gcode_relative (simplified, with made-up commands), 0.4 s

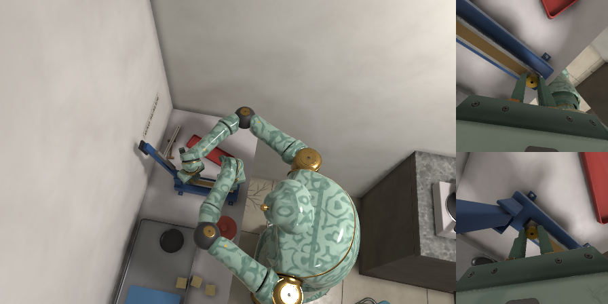R 578 -146 87, 7 0 -100, -56 -83 -4, 23. L 402 -157 87, 0 0 -100, -89 -46 0, 23. Base. Camera 313 366 1494, 9 -44 -90, -97 -25 2

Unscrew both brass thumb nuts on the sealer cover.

T1 G91 G1 X-1.0 Y-0.4 Z0.5 A0.5 B0.2 C-8.1 S33.3
T2 G91 G1 X-0.7 Y-0.5 Z0.3 A0.0 B0.0 C-8.1 S33.3
